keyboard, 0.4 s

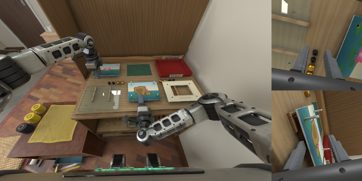R 27 441 294, -6 14 99, -1 -99 14, 50. L -235 390 446, 0 100 0, -6 0 100, 32. Base. Camera 1273, 0 78 63, 100 0 0

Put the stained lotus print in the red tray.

R> x40 L> z40
